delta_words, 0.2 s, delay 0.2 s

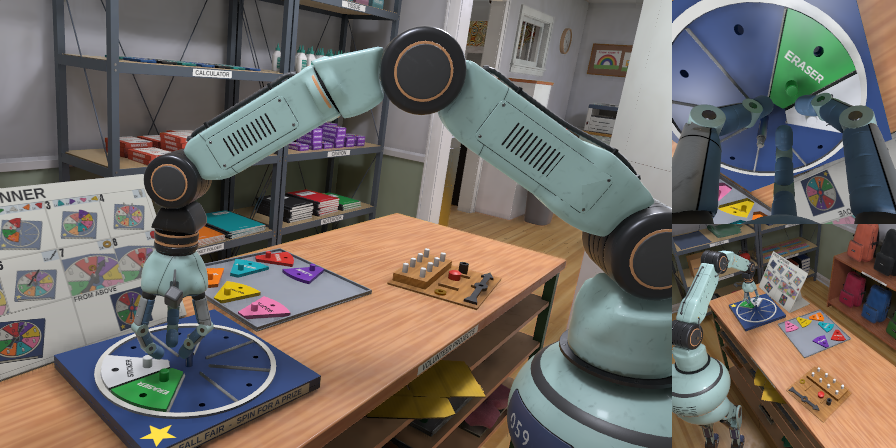R -201 418 734, -2 100 -2, -96 -1 27, 26, tips 0 -20 146, 18 10 146, -19 11 146. Base. Camera 502, 3 27 96, 100 -10 0

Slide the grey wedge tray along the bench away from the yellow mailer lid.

R right 40 up 22 away 73 ccw 7 close 1t500500500i501500500m501500500
